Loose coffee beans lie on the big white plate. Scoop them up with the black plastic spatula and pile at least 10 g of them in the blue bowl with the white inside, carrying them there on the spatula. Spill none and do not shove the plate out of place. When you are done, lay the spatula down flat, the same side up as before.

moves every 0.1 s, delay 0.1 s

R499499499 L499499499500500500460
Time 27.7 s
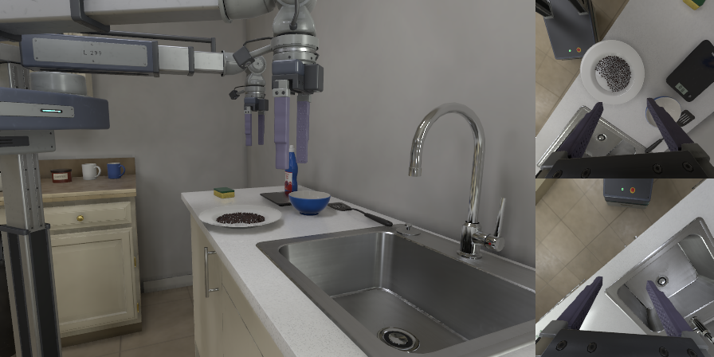C509 R507510378500600500541500591080e483447382 L489510524500600500541500591080e465447517

R496499497500500499500 L503499501501501500460
R492499493500500497500 L508499505503502500460
R482499486499500494500 L520498512506505501462
R472498478498500491500 L532498518509509502500
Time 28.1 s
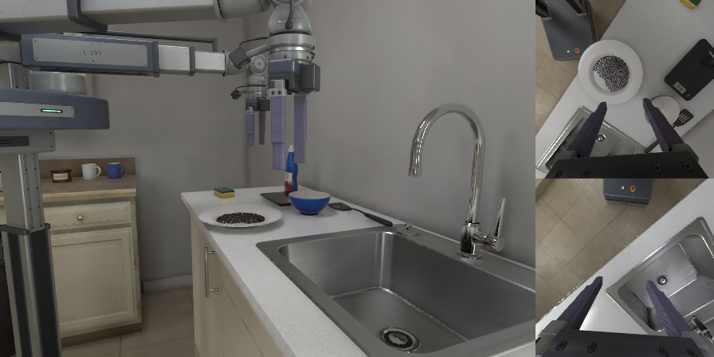C509 R506510377502600500541499591080e481447382 L491510525500600502542498591061e466447517

R462497472497500488500 L543496523512512503500
R458495470497500486500 L549495525514513504500
R455494470496500486500 L552493525515514504500
R454492471495500486500 L554491524515514504500
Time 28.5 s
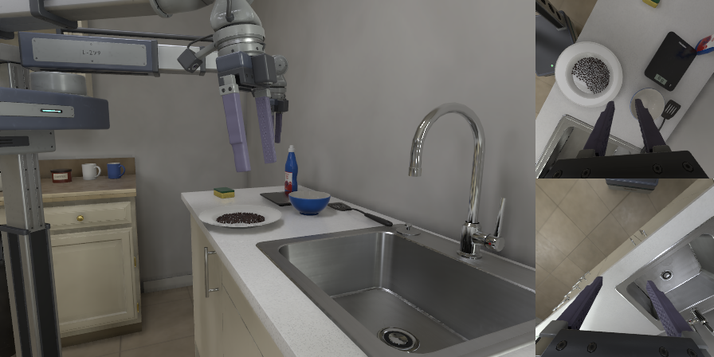C509 R492509367517598496540496591080e461447376 L507509534497598517555487582037e482447517

R453490473494500486500 L554490523515514504500
R452489475494501486500 L554489521514513505500
R451487477493501486500 L555487519514513505500
R450486478492501486500 L556486517514513505500
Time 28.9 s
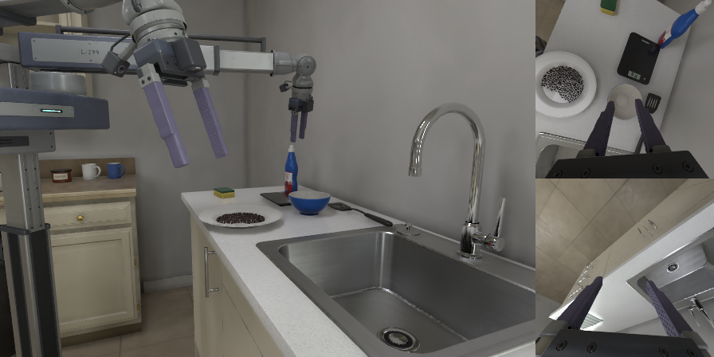C509 R475506358534593489540496592080e433447373 L528506542496593535570477568037e503447515

R450485481492500487500 L556484515515513505500
R453485484492501488500 L555483512514513506500
R461487488494501490500 L556482511514513506500
R473490492495501493500 L557481509514513506500
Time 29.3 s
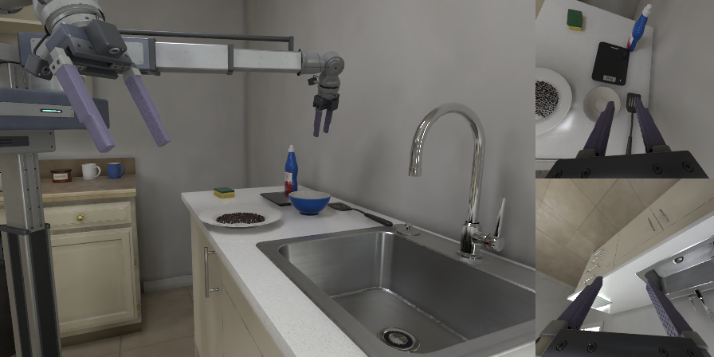C509 R457501351549585480540499592080e406447373 L549501547497585552582472550037e523447511

R485494496 L554481507513512506500
R494497498 L550482504512510505500
L539485502510508504500
R499499499500500500500 L527488501507506503500
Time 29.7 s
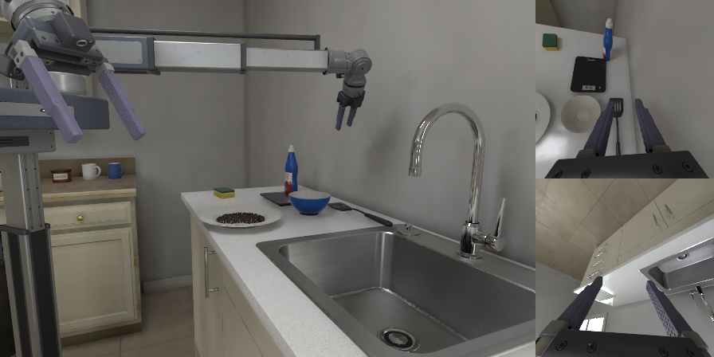C509 R452499350552582477541500591080e396447375 L569495549499575566590471533037e542447506

L514492501
L505496500502501500500
hold
hold
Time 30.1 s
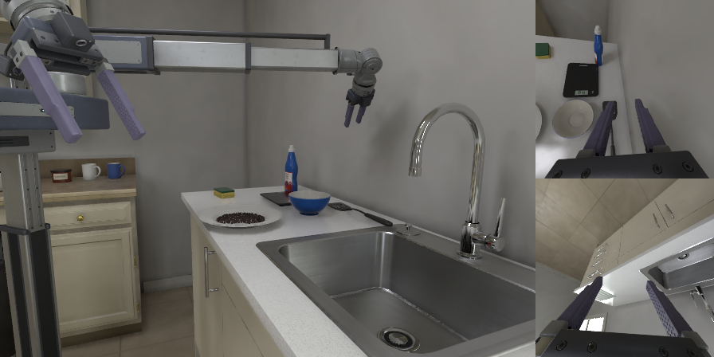C509 R452499350552582477541500591080e396447375 L575493550501572569592472528037e549447504

L499498499500500500500
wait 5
R499500499 L499499500
R499503499e500504500 L499502500e500504500
R499507499e499509500 L499507500e500509500
R499513500e499515501 L499513499e500515500
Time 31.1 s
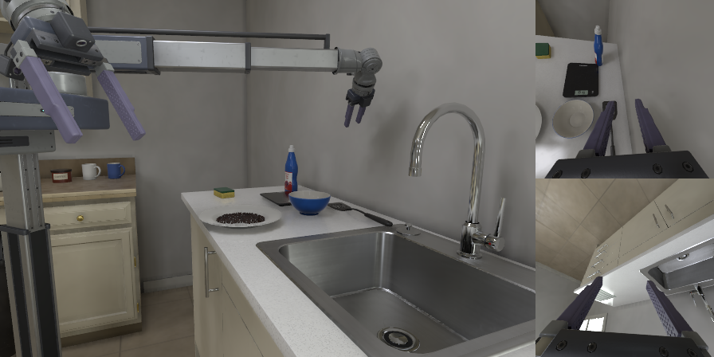C509 R452499350552582477541500591080e396448375 L575493550501572570592472528037e549448504

R499518500e499520501 L499518499e500520500
R499524500e501523500 L499523500e500523501
R499528499e502526499 L499528500e500526502
R499532499e504527498 L499532500e500527504
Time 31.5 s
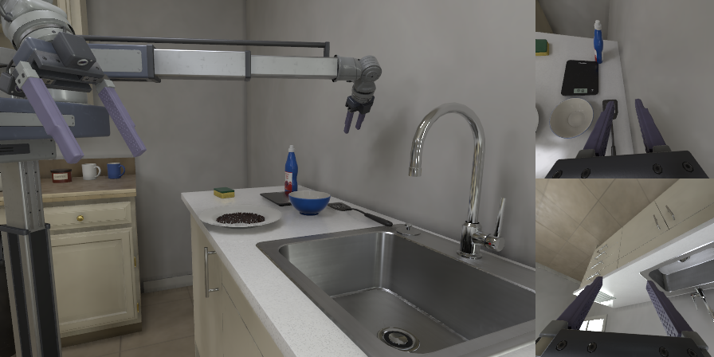C509 R452505350552582477541500591080e396454375 L574499549501572569592472529037e549454504

R499531499e503526499 L499531499e500526503
R499531500e503526499 L499530499e500526502
R499529500e501526500 L499528499e500526500
R499528500e500526500 L499527500e500526500
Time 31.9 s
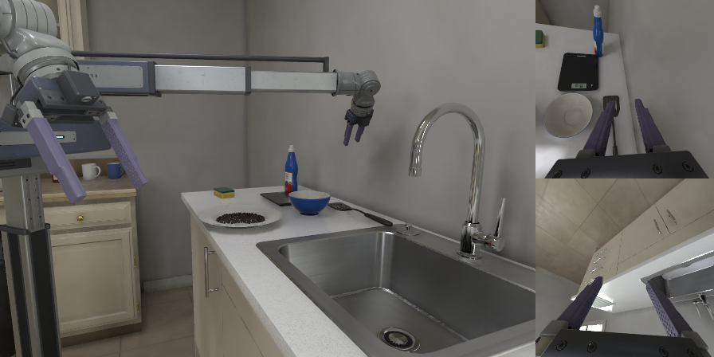C509 R451516350551583477541500591080e397464374 L574510549501573568592472529037e549464504

R500529499e501526500 L499528500e500526501
R500530499e501526500 L500528500e500526501
R500530499e501526500 L500529500e500526501
R499529500e500526500 L499528499e500526500
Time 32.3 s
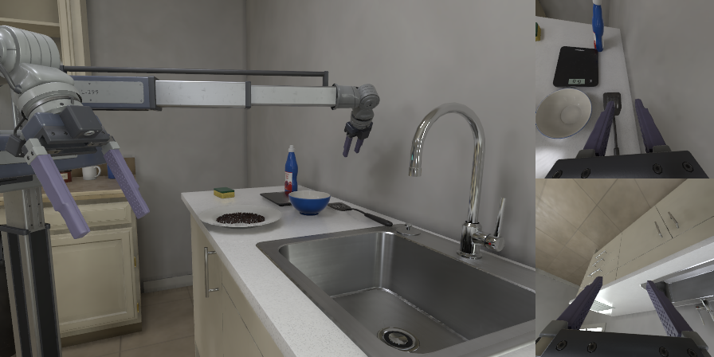C509 R452526350551583477541500591080e397474374 L574520550501573568592472529037e549474504

R499529500e500526501 L499528499e500526500
R499529500e500526500 L499528499e500526500
R499529500e500526500 L499527500e500526500
R499528500e499526500 L499527500e500526500
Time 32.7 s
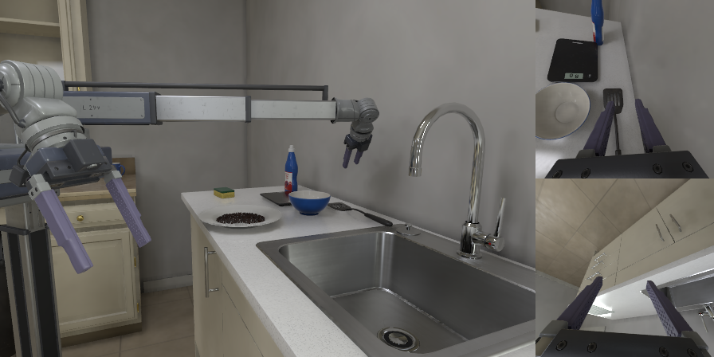C509 R452535350551583477541500591080e397484374 L574529549501573568592472529037e549484504

R499529500e500526500 L499528500e500526500
R499529499e501526500 L499528499e500526501
R499529499e501526500 L499528499e500526500
R499529499e501526500 L499528499e500526500
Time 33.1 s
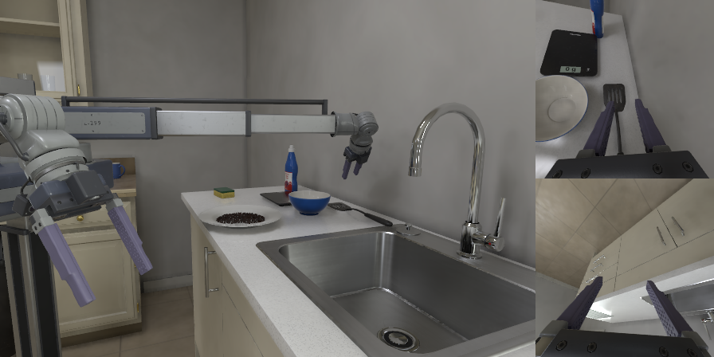C509 R452546350551583477541500591080e397494374 L574540550501573568592472529037e549494504

R499529500e500526500 L500527500e500526500
R499529500e501526500 L500528500e500526501
R500528500e500526500 L500527500e500526500
R500524500e498526501 L499524499e500526498
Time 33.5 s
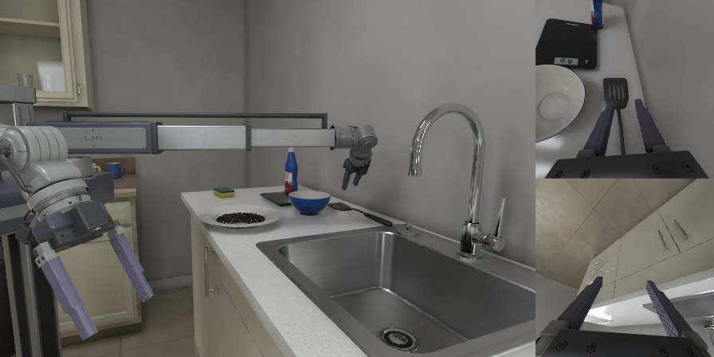C509 R451556350551583477541500591080e397504374 L575550550501573568592472529037e549504504

R500520500e497523502 L499518499e500523497
R499513500e497516501 L499512499e500516498
R499506499e499508500 L499505500e500508499
hold
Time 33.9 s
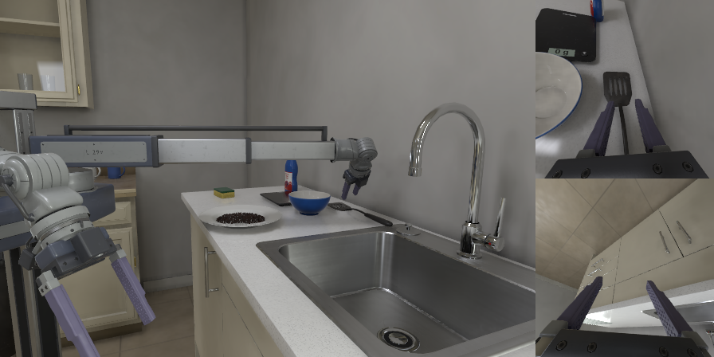C509 R452564350552582477541500591080e396513375 L575558549501572569592472529037e549513504

hold
hold
L501503499497502500486
L504508497494503499500
L506513491490503497500
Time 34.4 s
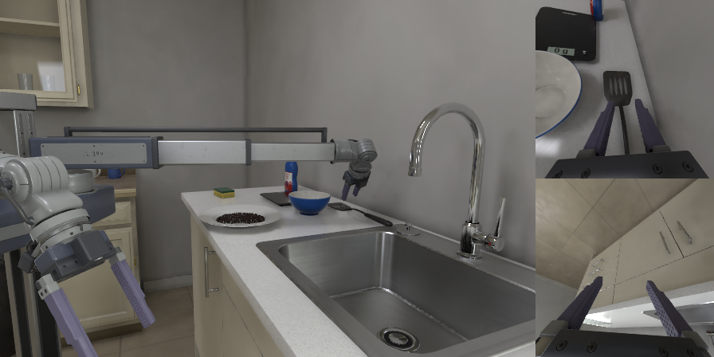C509 R452565350552582477541500591080e396513375 L574559549501572569592472528037e549513504

R499499500 L507515485488502496500
L507514482488501496500
L507512482489500496500
L507510482490500496500
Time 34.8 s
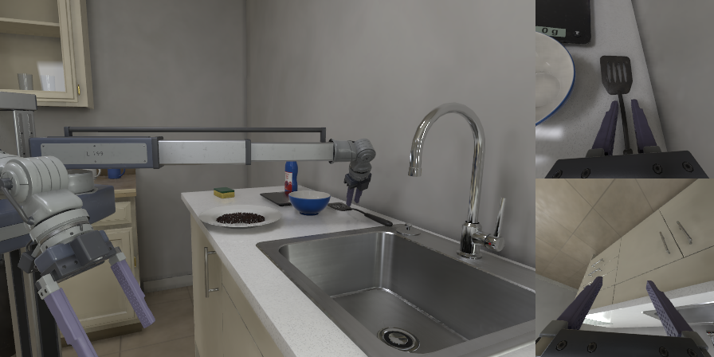C509 R451565350552582477541500591080e396513375 L577564545506581558592472529023e548513506

L506509482491500496500
L505507484492500497500
L504506486493500497500
L504504490494500498500
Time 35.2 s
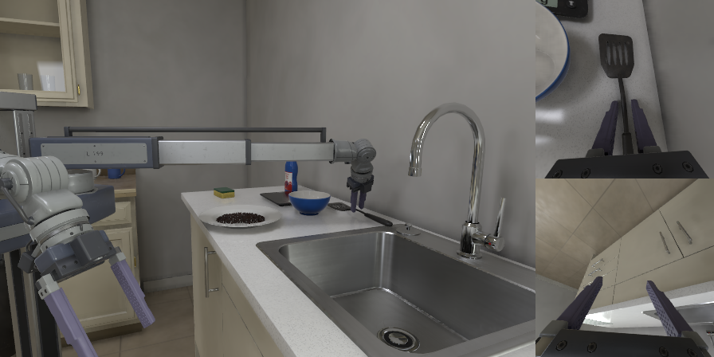C509 R451565350552582477541500591080e396513375 L580568539509587548590472533023e548513506

L502502493
L501500497498500499500
hold
hold
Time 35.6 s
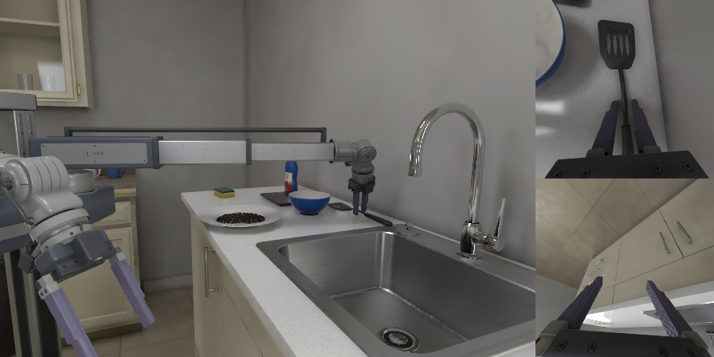C509 R452565350552582477541500591080e396513375 L581570536511589543590472534023e549513506

hold
L499499499500500500477
hold
hold
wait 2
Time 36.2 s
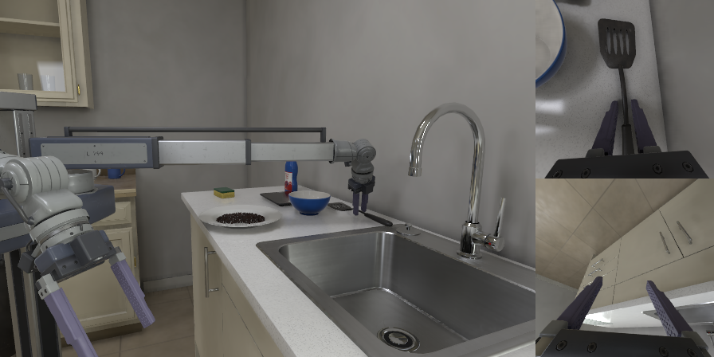C509 R451565350552582477541500591080e396513375 L581570536511590543590472534021e548513506

hold
hold
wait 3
R499497500 L500496500
R499491500e500492500 L500490500e500492500
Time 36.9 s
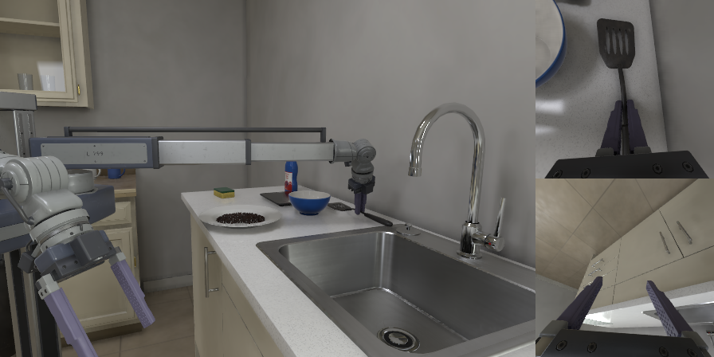C509 R451565350552582477541500591080e396513375 L581570536511590543590472534009e548513506

R499482500e500484500 L499482500e500484500
R499474499e498478501 L499473500e499478498
R499467499e497474502 L499466500e498474496
R500466499e497473502 L499465500e499473496
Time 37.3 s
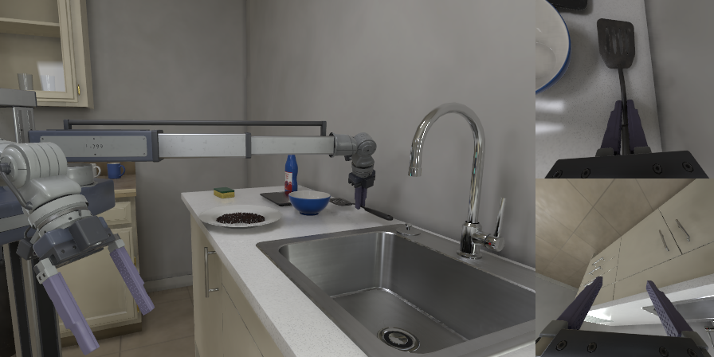C509 R451560350552582477541500591080e396508375 L581565536511589543590472534009e548508506

R500468500e498474501 L499466499e499474497
R500469500e499474501 L499468500e499474499
R499471500e500474500 L499469499e500474500
R499475499e503474499 L499474500e501474503
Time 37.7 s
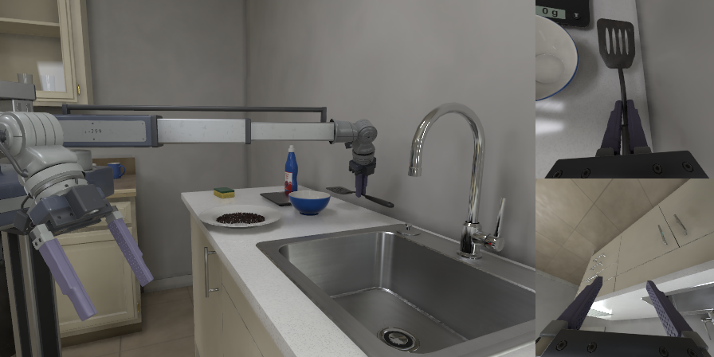C509 R452548350554581476541500591080e395498375 L581553536512589545589471534009e548498505

R499484499e503483499 L499483500e501483503
hold
hold
R499500500 L497499492
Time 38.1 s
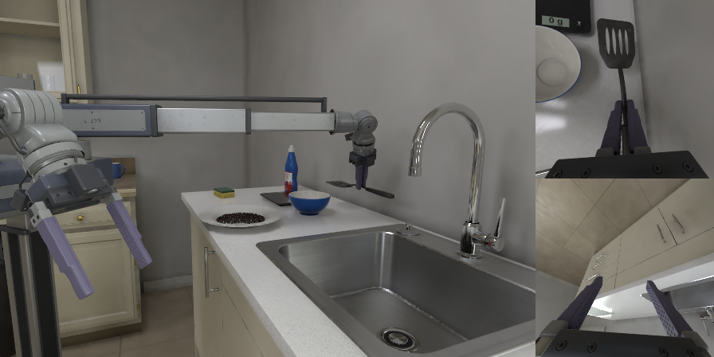C509 R452543350552582477541500591080e396491375 L581548536511590543590472534009e548491506

L494498484
L488498468
L483498457
L477498447
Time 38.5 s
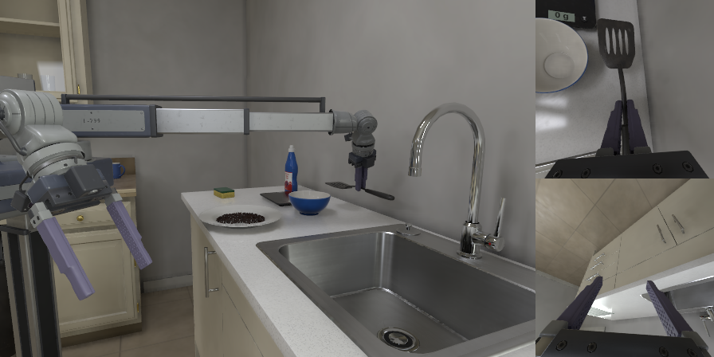C509 R452543350552582477541500591080e396491375 L578548529511590543590472534009e547491502

L473498445
L470499444
L469499445499500500500
L466499448
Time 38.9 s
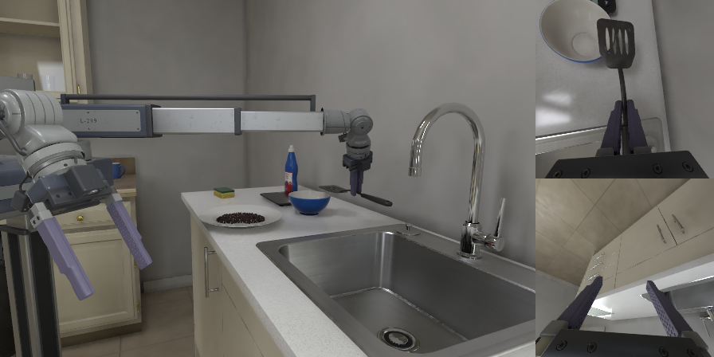C509 R452543350552582477541500591080e396491375 L570548511512589543590472534009e537491484

L463500449499500500500
L460500451498500499500
L458500452
L455500456498500499500
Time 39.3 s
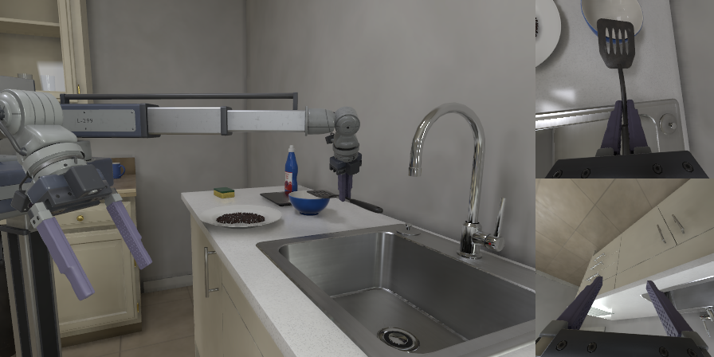C509 R452543350552582477541500591080e396491375 L554548490512590542589472535009e524491468

L453501459497500499500
L449502463496500499500
L447502466496500499500
L445502471495500498500
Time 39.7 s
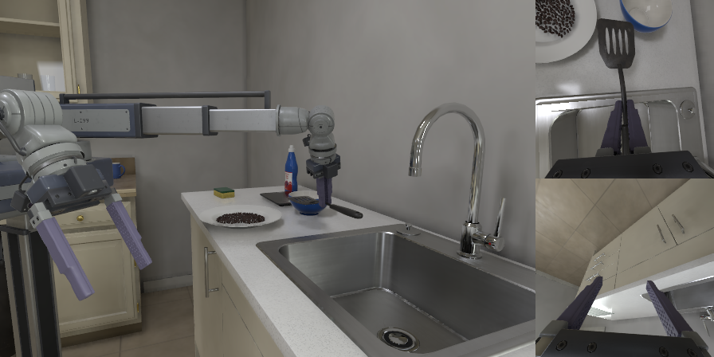C509 R451543350552582477541500591080e396491375 L537549475514591538589472536009e506491457

L444503475494500498500
L442504479492500497500
L441504483491500497500
L442504485489500496500
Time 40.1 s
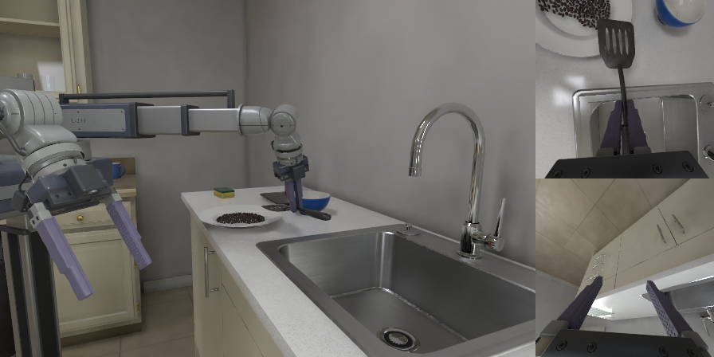C509 R451543350552582477541500591080e396491375 L516550466517594531588472538009e484491453

L448504489488500496500
L463503498485500495500
L479502509484500494500
L489500518486500495500
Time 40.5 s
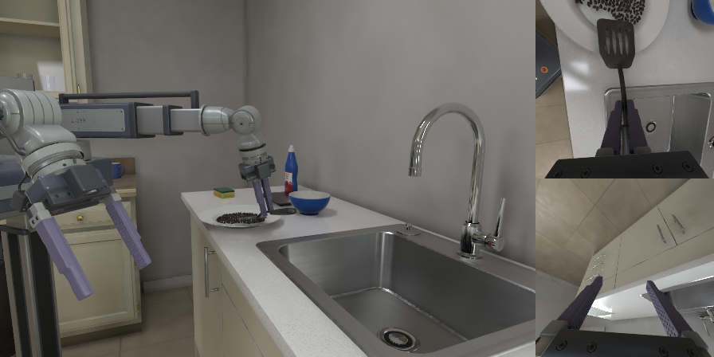C509 R451543350552582477541500591080e396491375 L499552463521596518587473542009e462491458

L491499523492500496500
L490499525
L490499525
L490499525500500500500
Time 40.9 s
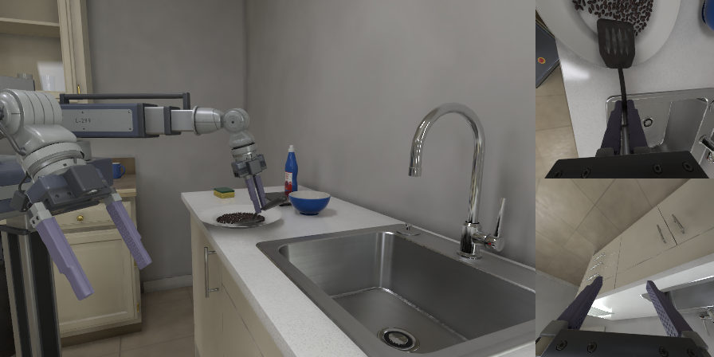C509 R451543350552582477541500591080e396491375 L495552472527596505585474545009e454491471

L490499525
L489499526
L489499525
L489499525
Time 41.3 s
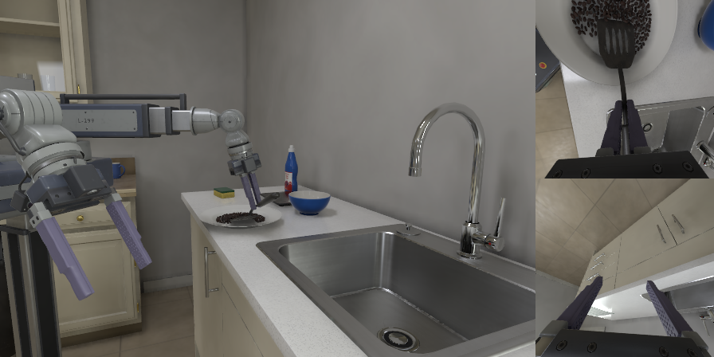C509 R451543350552582477541500591080e396491375 L491552481527596505585474545009e450491479

L491499523501500501500
L495499512505500502500
L500499500510500504500
L505498486514500506500
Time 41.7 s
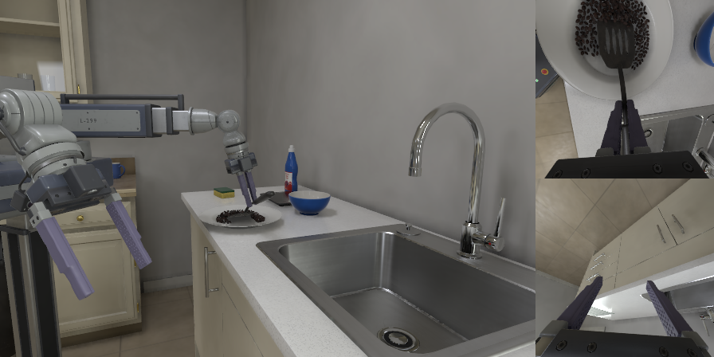C509 R451543350552582477541500591080e396491375 L489552488525596508586474544009e447491485

L509496479515500506500
L508496480512500505500
L506496485508500503500
L502498493
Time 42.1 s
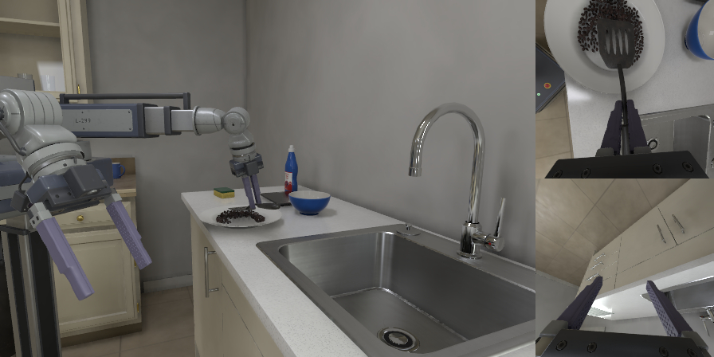C509 R451543350552582477541500591080e396491375 L491551482519595525588472540009e454491471

hold
hold
hold
hold
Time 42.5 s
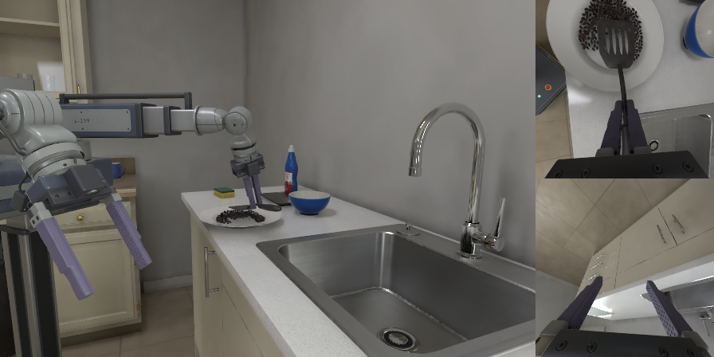C509 R451543350552582477541500591080e396491375 L491551480518595526588472539009e455491468

R500501500 L500500499
R500507500e500508500 L500506499e500508499
R500515500e500516500 L500515500e500516500
R500523500e500523500 L500523500e500523501
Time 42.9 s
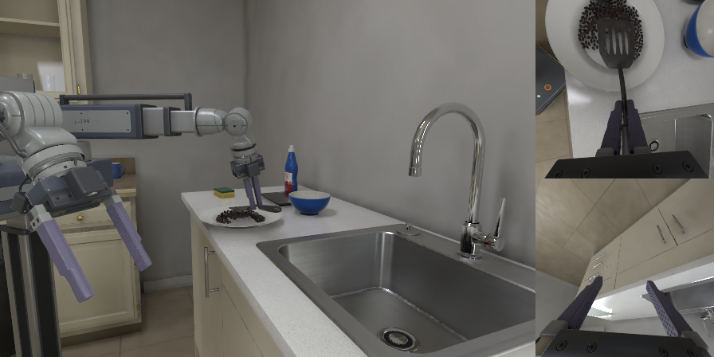C509 R451544350552582477541500591080e396492375 L492552480518595526588472539009e455492468

R500526500e500526500 L500526500e500526501
R500523500e499525500 L500523500e499525500
R499516500e499517500 L499516500e499517500
R499506500 L499506500
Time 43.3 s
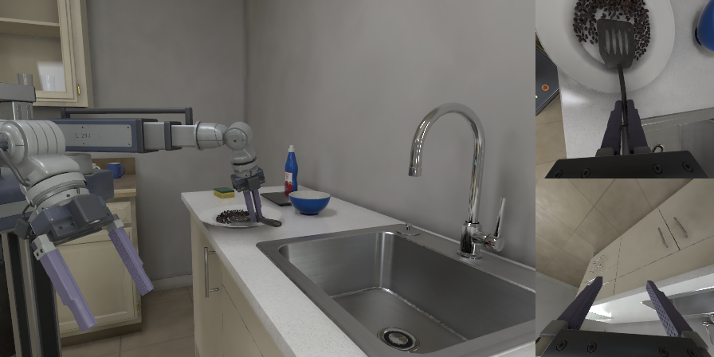C509 R452553350552582477541500591080e396501375 L492561480518595527588472539009e456501468

hold
hold
hold
hold
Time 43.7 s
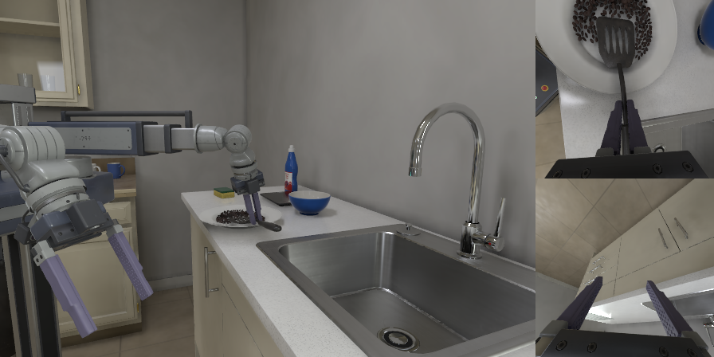C509 R451554350552582477541500591080e396503375 L491562480518595527588472539009e455503468

L498499503
L496499506499500499500
L494499511
L493499515498500499500
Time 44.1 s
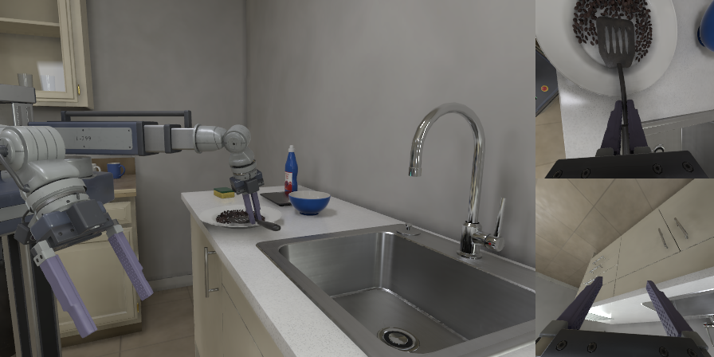C509 R451554350552582477541500591080e396503375 L491562482518595526588472539009e455503469

L493500518
L493500519
L493500518500500500500
L493500518
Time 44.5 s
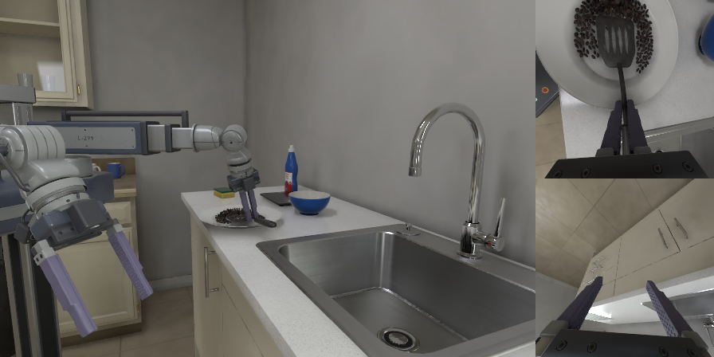C509 R451554350552582477541500591080e396503375 L488562488519595525588472540009e452503475

L492500515500502500500
L489500512500505500500
L487499505501511500500
L487499500501514500500
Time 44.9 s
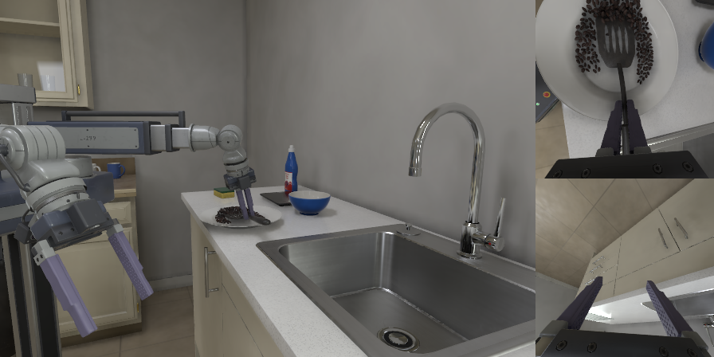C509 R451554350552582477541500591080e396503375 L485562494519595524589473536009e449503480

L494499499501507500500
L503500502500496500500
L512499504501486500500
L515499505502481500500
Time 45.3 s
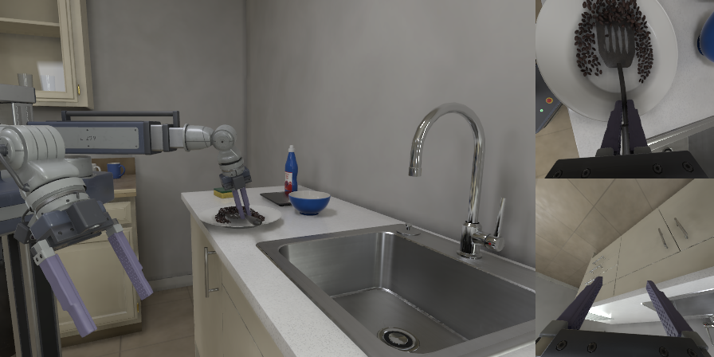C509 R451554350552582477541500591080e396503375 L484562494521595523591472531009e445503481

L513498507504481501500
L510497509505482502500
L507496508506487503500
L506495505507492504500
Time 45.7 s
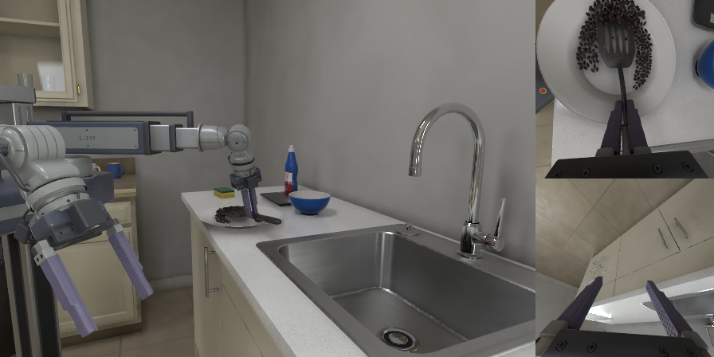C509 R451554350552582477541500591080e396503375 L488562497513594532581472551009e454503479

L503496501506496504500
L500496500504499503500
L499498499502500501500
hold
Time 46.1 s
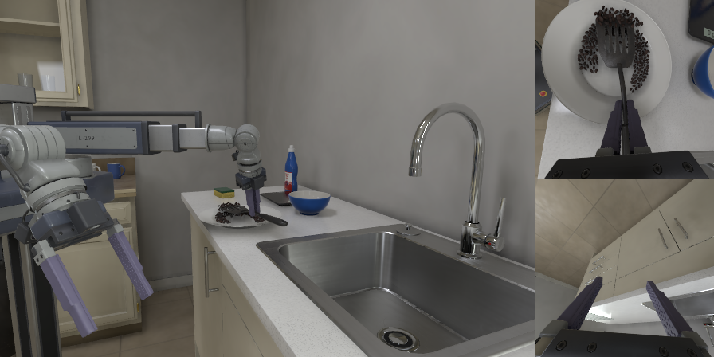C509 R451554350552582477541500591080e396503375 L490560497507592538580472553009e460503476

hold
hold
R500497500 L500497500
R500490500e500492500 L500490500e501492500
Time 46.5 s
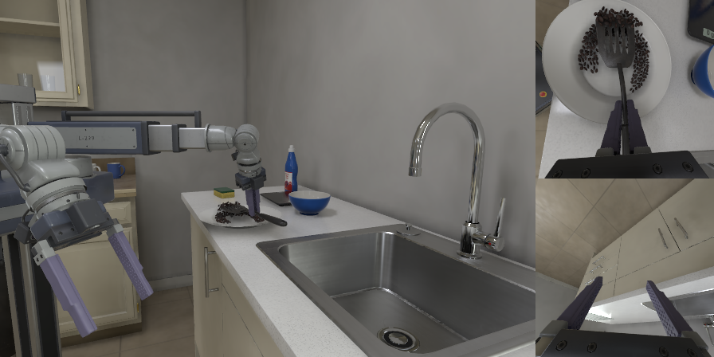C509 R451554350552582477541500591080e396503375 L489560497507592539580472553009e460503475

R500481500e500483500 L499481500e501483500
R500474500e499476500 L499474500e500476499
R500472500e499474500 L499472500e501474499
R500476500e500477500 L500475500e501477500
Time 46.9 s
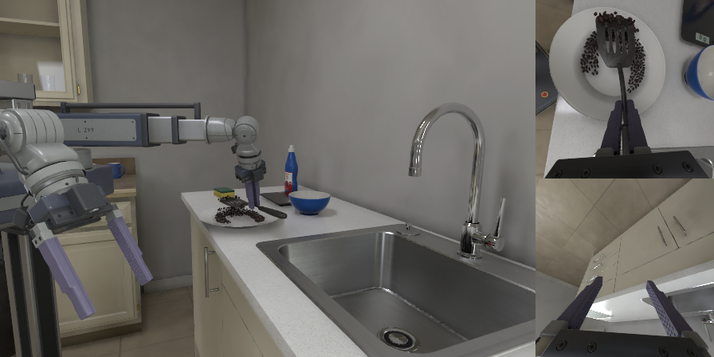C509 R451547350552582477541500591080e396497375 L489554497507592539580472553009e460497475

R500483499e500484500 L500483500e501484500
hold
hold
R499500500
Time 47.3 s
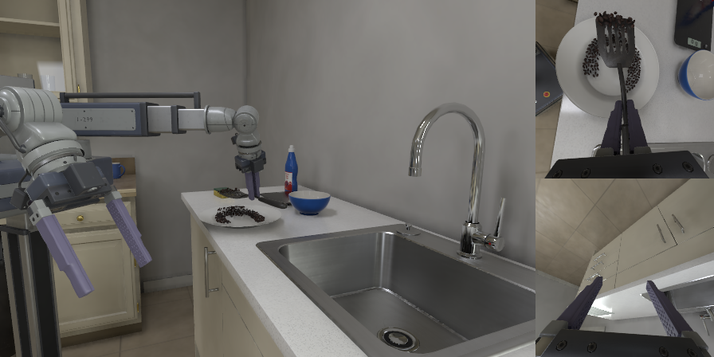C509 R451542350552582477541500591080e396491375 L489548497507592539580472553009e460491475

hold
hold
L503499500
L507499500
L514500501
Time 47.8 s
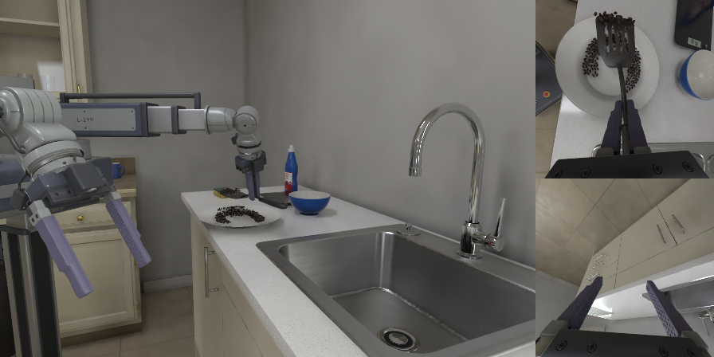C509 R451542350552582477541500591080e396491375 L490548497507592539580472553009e460491475

L520500502
L529500503
L535500505
L541500506
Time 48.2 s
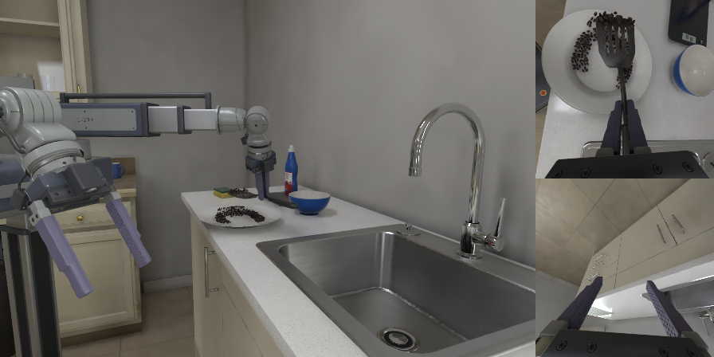C509 R451542350552582477541500591080e396491375 L498549498507592539580472553009e467491476

L544500507
L547499508500500499500
L547499509
L546499510
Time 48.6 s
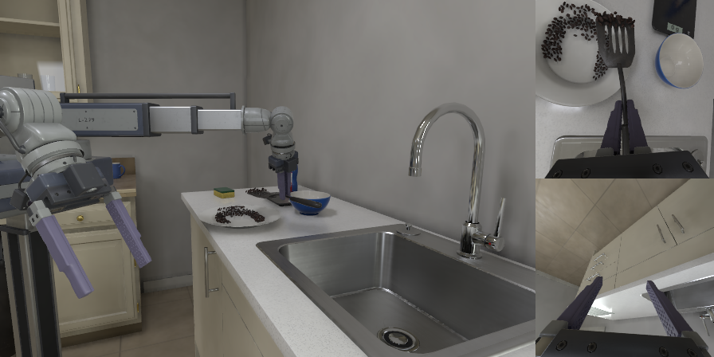C509 R451542350552582477541500591080e396491375 L515549501507592538580472553009e483491478

L545499511
L546499512
L546499513
L546499513
